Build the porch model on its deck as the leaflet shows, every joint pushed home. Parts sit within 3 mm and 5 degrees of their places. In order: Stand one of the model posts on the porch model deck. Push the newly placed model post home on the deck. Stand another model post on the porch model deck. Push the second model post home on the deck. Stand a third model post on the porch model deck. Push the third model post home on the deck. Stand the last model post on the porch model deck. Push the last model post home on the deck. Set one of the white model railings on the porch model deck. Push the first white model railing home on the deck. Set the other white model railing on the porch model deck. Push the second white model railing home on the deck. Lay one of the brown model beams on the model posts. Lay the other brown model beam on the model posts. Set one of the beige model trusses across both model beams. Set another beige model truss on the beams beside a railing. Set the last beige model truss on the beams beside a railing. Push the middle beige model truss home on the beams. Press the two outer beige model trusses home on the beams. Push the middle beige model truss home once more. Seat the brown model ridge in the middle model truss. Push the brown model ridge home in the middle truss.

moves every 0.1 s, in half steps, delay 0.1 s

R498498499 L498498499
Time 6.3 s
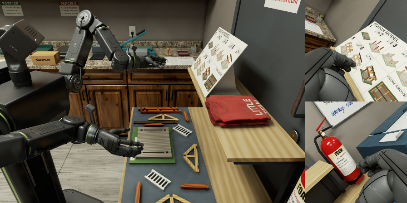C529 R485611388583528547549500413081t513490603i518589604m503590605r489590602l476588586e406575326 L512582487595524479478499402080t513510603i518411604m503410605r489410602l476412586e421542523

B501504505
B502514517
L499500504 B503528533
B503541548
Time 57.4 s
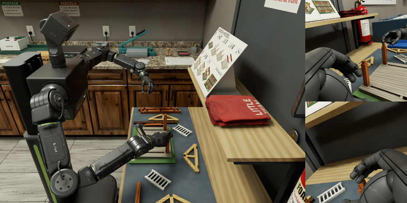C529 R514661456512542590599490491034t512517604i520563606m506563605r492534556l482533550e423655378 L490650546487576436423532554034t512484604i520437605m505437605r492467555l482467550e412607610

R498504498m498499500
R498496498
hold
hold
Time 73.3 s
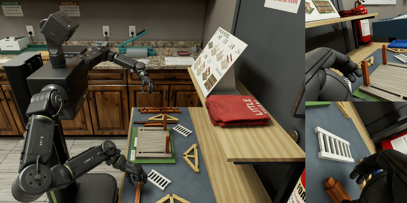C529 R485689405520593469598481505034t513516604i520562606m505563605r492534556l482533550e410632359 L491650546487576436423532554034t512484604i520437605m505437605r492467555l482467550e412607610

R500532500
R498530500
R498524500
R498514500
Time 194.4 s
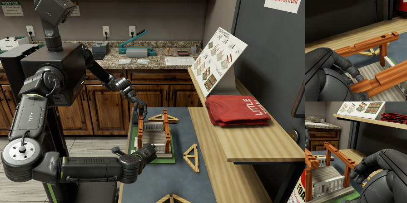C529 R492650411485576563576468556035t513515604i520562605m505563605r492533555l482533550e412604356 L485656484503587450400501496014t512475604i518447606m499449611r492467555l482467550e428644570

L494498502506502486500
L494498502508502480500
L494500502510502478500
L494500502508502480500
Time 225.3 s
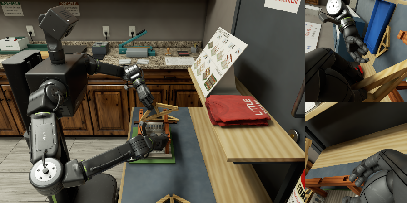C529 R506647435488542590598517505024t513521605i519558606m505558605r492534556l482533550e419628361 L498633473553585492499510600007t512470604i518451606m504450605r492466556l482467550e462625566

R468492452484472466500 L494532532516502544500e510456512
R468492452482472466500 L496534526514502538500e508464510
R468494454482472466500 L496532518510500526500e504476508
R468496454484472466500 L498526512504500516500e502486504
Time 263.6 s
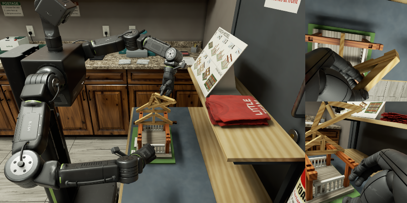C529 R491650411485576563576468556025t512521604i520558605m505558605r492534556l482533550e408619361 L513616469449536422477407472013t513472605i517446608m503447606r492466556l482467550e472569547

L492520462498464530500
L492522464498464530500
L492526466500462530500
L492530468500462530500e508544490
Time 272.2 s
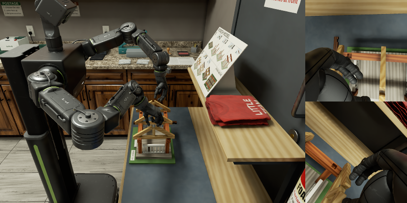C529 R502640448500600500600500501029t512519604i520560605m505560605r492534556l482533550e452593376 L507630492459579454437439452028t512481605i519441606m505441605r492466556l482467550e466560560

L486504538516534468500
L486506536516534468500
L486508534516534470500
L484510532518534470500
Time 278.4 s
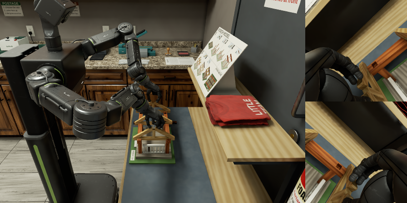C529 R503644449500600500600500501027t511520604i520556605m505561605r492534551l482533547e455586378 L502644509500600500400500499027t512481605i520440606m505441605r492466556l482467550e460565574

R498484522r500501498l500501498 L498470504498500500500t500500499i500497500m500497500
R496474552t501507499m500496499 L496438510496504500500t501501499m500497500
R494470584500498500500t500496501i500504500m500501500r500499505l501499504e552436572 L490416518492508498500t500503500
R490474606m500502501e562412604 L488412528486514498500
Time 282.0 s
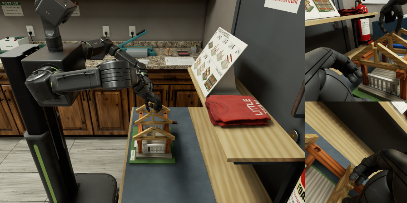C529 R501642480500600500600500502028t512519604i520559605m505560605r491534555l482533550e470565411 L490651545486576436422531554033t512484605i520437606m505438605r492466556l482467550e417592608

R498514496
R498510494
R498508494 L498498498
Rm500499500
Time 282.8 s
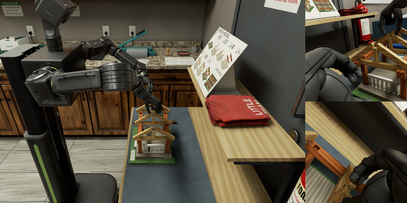C529 R502644479501600500600499501028t512519604i520559605m505560604r491534555l482533550e470567410 L490651545486576436422531554033t512484605i520437606m505438605r492466556l482467550e417592608

hold
hold
R496496498502498502500t500497500i500503500m500502501 L500500496504506496500t500501500i500499500m500499500e502510498
R496486496504496502500m500503501 L502502494508512492500
R496476484510490500500m500503501 L508512490516522488500m500499500
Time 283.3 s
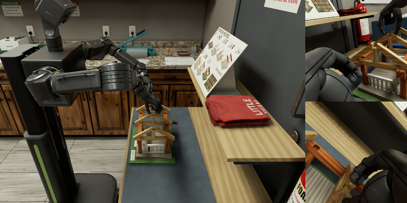C529 R501644479501600500600499502030t512518604i520561605m505561605r491534555l482533550e470567410 L490651545486577437423532556034t512484605i520437606m505437605r492466556l482467550e417592608

R494470470518484498500e474488432 L514520484522528484500
R492472450524478496500e460496402 L522532478524534482500
R488478434528474496500m500500499e447506382 L526540474526534480500
R486486414530472496500e427520364 L530550470526536480500
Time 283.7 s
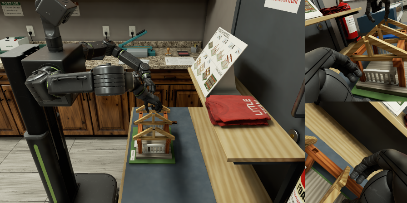C529 R501639473501599513599497513034t512517604i520562605m505563606r491534555l482533550e464566395 L494657543484586451439530573035t512485605i520436606m505437605r492466556l482467550e425596605

R482492400530470496500e407528358 L534556468528534480500
R481500386532470496500 L536562466526534480500
R479506378530470496500e371548367 L538566464526534480500
R479510374530472496500e369552391 L538568464526534480500
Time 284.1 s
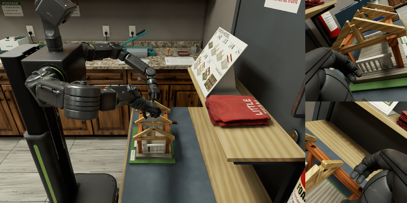C529 R498638455500595530595491530034t512516604i520562605m505563605r491534555l482533550e446572371 L500667538486594468459524588035t512485605i520436606m505437605r492466556l482467550e437600598

R479514376528472498500e374542413 L536568466526534482500
R485514390526476496500e394536439 L532560472524530482500
R488514404524480494500e416538460 L526550476522526484500
R490516416520482494500 L520546480520524486500
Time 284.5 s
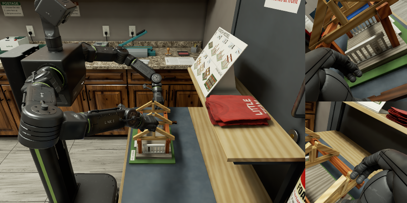C529 R495641436495589544590484541034t512516604i520562605m505563605r491534555l482533550e426579358 L506679533491598484479514597035t512485605i520436606m505437605r492466556l482467550e448604589

R488520412522478496500 L520546480520524486500
R484526404526474496500 L520552480520528484500
R484528404530470494500 L518548482518524486500
R488530414532472492500 L512540486514518488500
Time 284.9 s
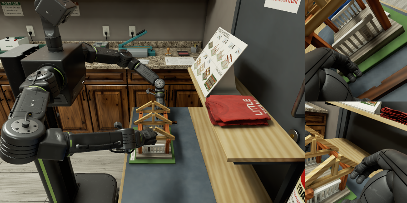C529 R493645420490583555583477550034t512516604i520562605m505563605r491534555l482533550e416587355 L510687530498600496495504600035t512485605i520436606m505437605r492466556l482467550e454608581

R492526436526478492500e502532504 L504524494
R494524460516486496500e504532504 L500512498
R494516480508492498500e504528504
hold
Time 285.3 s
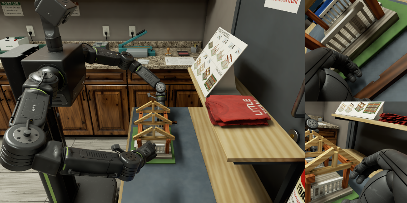C529 R492650411486576564577468555034t512516604i520562605m505563605r491534555l482533550e417592355 L511691529500600500499500600035t512485605i520436606m505437605r492466556l482467550e455609578

hold
hold
R498500502
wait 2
L498498502
R498498504 L498498504
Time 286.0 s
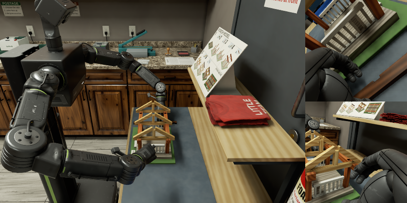C529 R492650411486576564576468556034t512516604i520562605m505563605r491534555l482533550e417593355 L511691529500600500498500600035t512485605i520436606m505437605r492466556l482467550e455609578

hold
R498498504 L498500504
hold
hold
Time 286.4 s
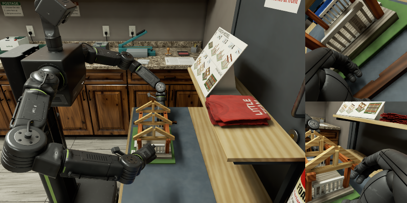C529 R492650411486576564577468556034t512516604i520562605m505563605r491534555l482533550e417593355 L511691530500600500498500600035t512485605i520436606m505437605r492466556l482467550e455609579

hold
L498504502
L498512502
L498522502
L496528500
L498526500
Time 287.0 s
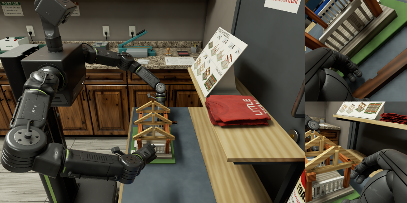C529 R492650411486576564576468556034t512516604i520562605m505563605r491534555l482533550e417593355 L511693530500600500498500600035t512485605i520436606m505437605r492466556l482467550e455612577

L498518500500500500500
L498510500
L498504500
hold
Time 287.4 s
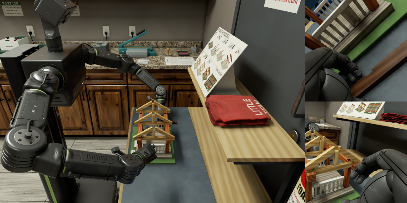C529 R491650411486576564576468556034t512516604i520562605m505563605r491534555l482533550e417593355 L511696530500600500498500600036t512485605i520437606m505437605r492466556l482467550e455613576

hold
Lt501493500i498505500m498506500
Lt502485500i498507501m498510500
hold
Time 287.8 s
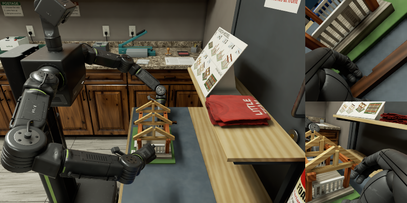C529 R491650411486576564576468556034t512516604i520562605m505563605r491534555l482533550e417593355 L511696530500600500498500600029t513482605i518439606m504441605r492466556l482467550e455613576

Lt501491500i500504501
Lt501494499i500504500m500503500
L498506504502500500500t501494499i500503500m500505499
Li500502499m500507498
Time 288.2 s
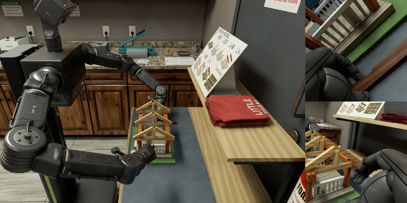C529 R491650411486576564576468556034t512516604i520562605m505563605r491534555l482533550e417593355 L511696529500600499498501600018t514474605i518441607m503444606r492466556l482467550e455613576

Lm500508497
Lm501510496
Lt500494499i500501500m501510495
Lm501511495
hold
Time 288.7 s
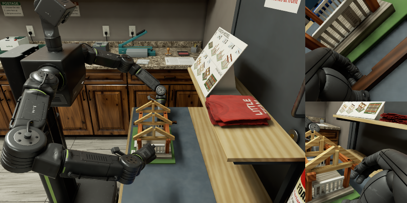C529 R491650411486576564576468556034t512516604i520562605m505563605r491534555l482533550e417593355 L511696529500600500499500600017t514473605i518441606m504446605r492466556l482467550e455613576

hold
L498500504
L498492504
L498480504
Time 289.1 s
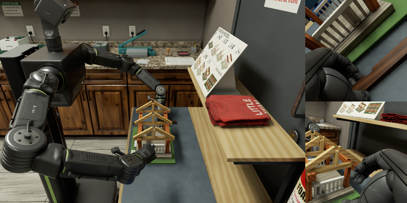C529 R491650411486576564576468556034t512516604i520562605m505563605r491534555l482533550e417593355 L511696530500600500499500600018t515474606i518441607m504447605r492466556l482467550e455613576

L498466502m499499501
L496462502m499497502
L496466500m498495502
Lm499499501
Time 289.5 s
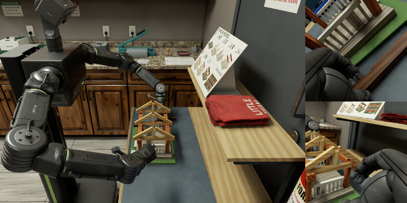C529 R492650411486576564576468556034t512516604i520562605m505563605r491534555l482533550e417593355 L511691530500600500498500600017t515472606i518441607m503444606r492466556l482467550e455609579

L498490502i499504500m500502499
Lt500497499i499506500m501504498
hold
L498498500
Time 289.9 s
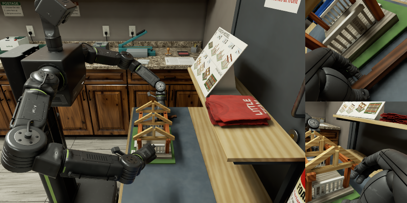C529 R492650411486576564577468556034t512516604i520562605m505563605r491534555l482533550e417593355 L511689530500600500498500600016t515472605i518442607m502444606r492466556l482467550e454609579

hold
hold
hold
Re502508502
Re498518502
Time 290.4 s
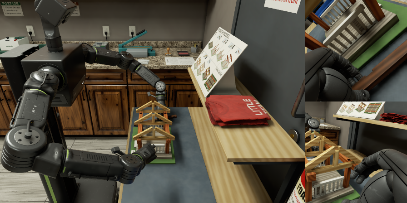C529 R492650411486576564577468556034t512516604i520562605m505563605r491534555l482533550e417593355 L511689530500600500498500600016t514473605i518443607m503444606r492466556l482467550e454609579

Re492524502
Re490528502
Re488528502
Re490532504
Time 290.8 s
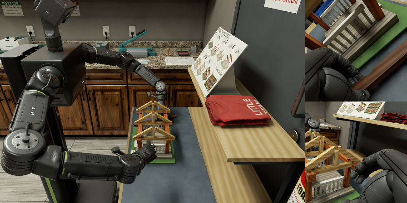C529 R492650411486576564576468556034t512516604i520562605m505563605r491534555l482533550e415597355 L511689530500600500498500600016t514473605i518443607m503444606r492466556l482467550e455609579

Re488532504
Re488538506
R498498502e488542508
Re486546510
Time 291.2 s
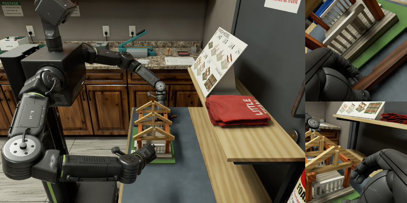C529 R491650411485576564576468556034t512516604i520562605m505563605r491534555l482533550e412603356 L511689530500600500498500600016t514473605i518443607m503444606r492466556l482467550e454609579

Rt500501500e486552514
R498486512t501505499i500499500m500498500e490542512 L500484504498498502500
R498470526t500501500i500501500m500500501 L504462510494494504500
R496452552498502496500t501505499i500498500m500498500 L508428518490486508500
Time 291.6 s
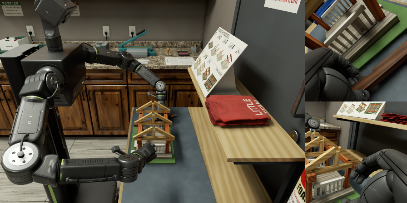C529 R492649412485576564577468556031t512519604i520562605m505562605r491534555l482533550e410609357 L511688530499600500498500600016t514473605i518443607m503445606r492466556l482467550e454609579

R496440576496502490500t501515497i500493499m500493498r500500498l500501499 L512400526486480512500e490456532
R494438590494506482500t500499501i500499501m500498500r500500501l500500501 L516382530484476514500e488450534
R494444592492508474500t500495501r500500501l500500501 L520374530482474516500e488450530
R494450588488510466500i500503501m500503501 L520372526480472516500e486456528
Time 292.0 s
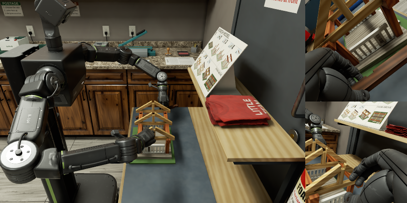C529 R491639427494579561575464555025t513522604i520560606m505559605r491534555l482533550e410606356 L514669535493599490484509598016t514473605i518443607m503445606r492466556l482467550e452600586

R496456584486512460500 L522370524480472516500e486456524
R496458584484512458500 L524372520480470518500e490460518
R494460586486512456500 L526374518478468518500e494460514
R494460590486510454500 L528378512478468520500
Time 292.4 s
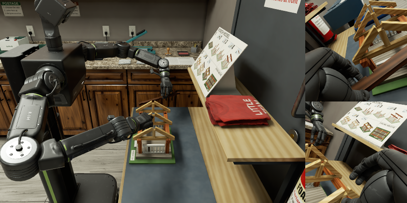C529 R492632441517583553569452554030t513518604i520561606m505561605r491534556l482533550e413603356 L518647538486596476465518592016t514473605i518443607m503445606r492466556l482467550e450592590

R496460592486512454500e530590538 L528382508478468520500
R500462590486514454500 L528392502476466520500
R506464588486516454500 L526400496476466520500
R508464586484516454500 L522412488476466520500
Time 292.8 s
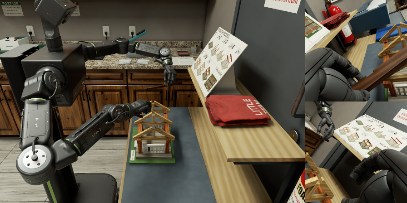C529 R492627455538581545559441555030t513518604i520561606m505561605r491534556l482533550e417614361 L523629538481591462448524582016t514473605i518443607m503445606r492466556l482467550e449588591

R508466586484516454500 L520424482476466520500
R508468584484516454500 L516438474476466518500e494502504
R510472582484516454500 L512452468476466518500e492514506
R510474580484514454500 L508466460476466518500
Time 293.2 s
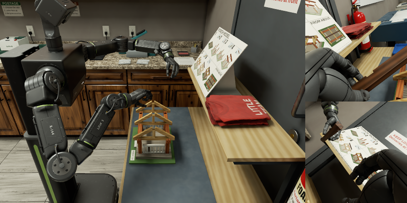C529 R495621471565569532546431556030t513518604i520561606m505561605r491534556l482533550e425639383 L527616534481581444428527564016t514473605i518443607m503445605r492466556l482467550e448587592

R512478576484514454500 L504480452476466520500
R514480572484514456500 L498496442478466520500
R518484568484514456500 L492512434478466520500
R522488562484514456500 L486526430480470516500
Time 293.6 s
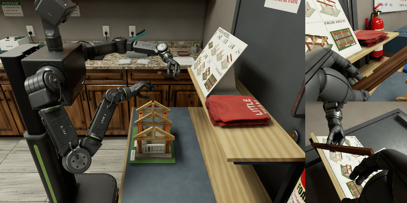C529 R498617483583552520532426560030t513518604i520561606m505561605r491534556l482533550e428648401 L527614524484570431414525544016t514473605i518443607m503445605r492466556l482467550e446588594

R524492556484514456500 L482536428482474514500
R530494550484512458500 L480542430486480510500
R536498544486512462500 L478546434490486508500
R538500536488508470500 L480540444e510510490
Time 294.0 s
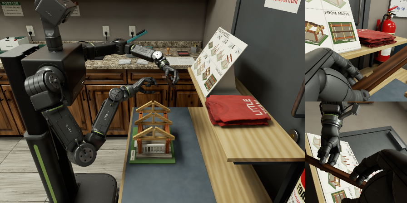C529 R504615492595531509518426565030t513518604i520561606m505561605r491534556l482533550e428653414 L525621512489563423407522530016t514473605i518443607m503445605r492466556l482467550e446591593

R536502524 L484530460e512502490
R524502512 L488518476e510500492
hold
R502498498500500498500 L496500494
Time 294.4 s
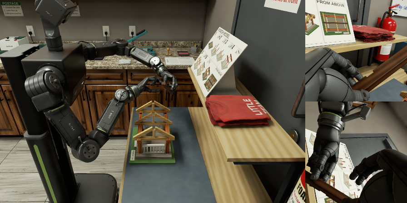C529 R509615496597524506514427567030t513518604i520561606m505561605r491534556l482533550e429653419 L523625507490562422407521529016t514473605i518443607m503445605r492466556l482467550e447591592

R498498498
hold
hold
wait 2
R498498494 L498498494
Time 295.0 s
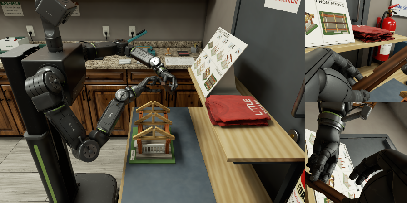C529 R509615496597523506514427567030t513518604i520561606m505561605r491534556l482533550e429653419 L523625507490562422407521529016t514473605i518443607m503445605r492466556l482467550e447591592

hold
R498498494
hold
hold
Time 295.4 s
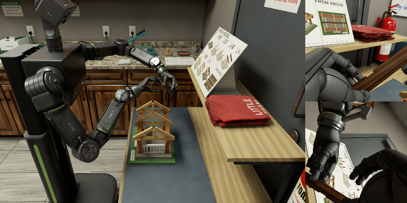C529 R509615495597523506514427567030t513518604i520561606m505561605r491534556l482533550e429653418 L523625507490562422407521529016t514473605i518443607m503445605r492466556l482467550e448591592

hold
R504502496506500498500
R512506496510500498500
R522512494512500496500
R530514494514500496500
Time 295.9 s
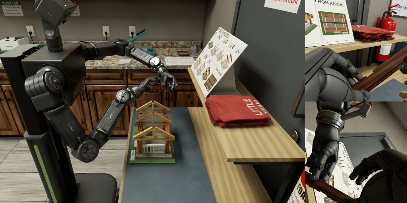C529 R512616495597522507513424563030t513518604i520561606m505561605r491534556l482533550e427654420 L523625507490562422407521529016t514473605i518443607m503445605r492466556l482467550e448591592

R534512496512500496500e492506526
R532512498e498502524
R526508498504500498500e504498518
R518506498
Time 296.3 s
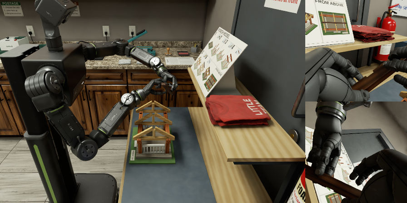C529 R517618495598520508511420559030t513518604i520561606m505561605r491534556l482533550e426655423 L523625507490562422407521529016t514473605i518443607m503445605r492466556l482467550e448591592

R510500498
hold
hold
hold
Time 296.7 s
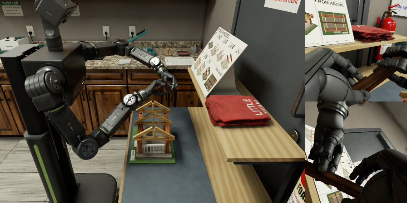C529 R519619495598520508511420559030t513518604i520561606m505561605r491534556l482533550e427655425 L523625507490562422407521529016t514473605i518443607m503445605r492466556l482467550e448591592

R498500498t500506500i498495500m498494500
Rt501512500i499493501m498492501
Ri499493500m498491500
Ri499492500m500493500
Ri499492499
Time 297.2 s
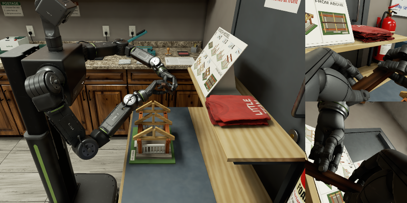C529 R519619495598520508511420559012t514528605i518554606m503553606r491534556l482533550e427655425 L523625507490562422407521529016t514473605i518443607m503445605r492466556l482467550e448591592

Rt500503500m500496499
Rt499504500i500493499m500495499
Rt499507499i500492498m500494498
Rt499510498m500494498
